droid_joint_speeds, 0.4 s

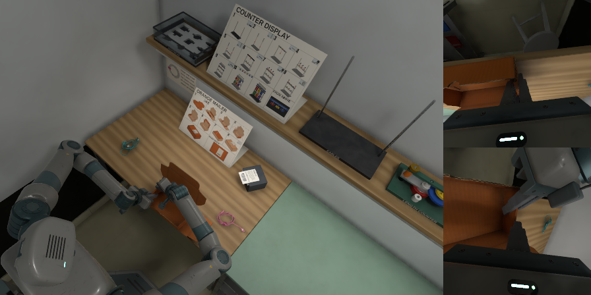R joints 57 13 -78 92 65 -52 72, 568 191 896, 7 67 -74, -3 74 67, 0. L joints 56 44 -98 129 12 -85 96, 536 193 847, 62 3 -78, -4 100 0, 9. Torso joints 792. Base. Camera 145 -397 2308, 49 30 -82, 64 -76 11

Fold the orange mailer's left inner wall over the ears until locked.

[-0.01, 0.00, 0.00, -0.01, 0.00, 0.01, -0.01, 0.98, 0.00, 0.01, 0.00, 0.00, 0.00, 0.01, 0.00, 0.82, 0.000, 0.000, 0.000, 0.000]
